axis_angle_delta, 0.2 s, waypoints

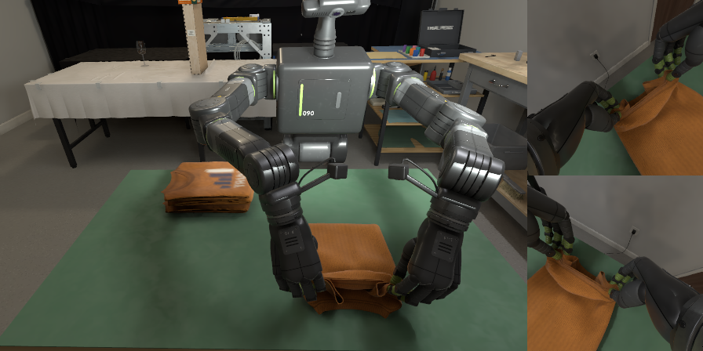R 698 -75 59, -26 27 -93, 97 11 -24, 0, tips 15 43 122, 20 57 125, 5 57 124, -13 52 121, -28 55 110. L 702 65 58, -29 -23 -93, -94 24 24, 0, tips 16 -46 121, 21 -59 125, 4 -55 125, -12 -52 122, -28 -54 109. Base. Camera 1091 -147 510, -86 -4 -51, -3 100 -2

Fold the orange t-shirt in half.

right position: 0.1 0.0 -0.3; thumb: 0.1 0.5 -0.2; index: 0.0 -0.5 -0.2; middle: 0.0 -0.2 -0.1; ring: 0.0 0.0 0.0; little: 0.0 0.0 0.0
left position: 0.2 0.0 -0.4; rotation: 0.02 0.13 0.99 0.5; thumb: 0.1 -1.6 -0.7; index: -0.1 1.5 -0.6; middle: 0.0 0.5 -0.3; ring: 0.0 0.0 0.0; little: 0.0 0.0 0.0
base: 0.0 0.0 0.0
